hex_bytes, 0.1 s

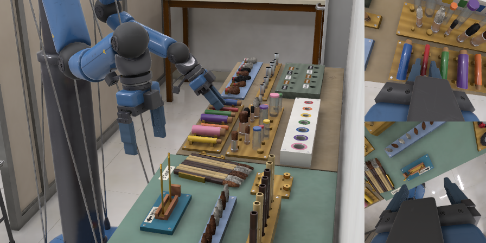R -92 505 1087, 10 99 -7, -56 0 -83, 94. L 113 675 1731, 62 76 -18, -28 0 -96, 25. Base. Camera 704, -1 39 92, 100 2 0

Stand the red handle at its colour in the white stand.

8008008008008008000007ED7FF81B7F880180BFEF800800800
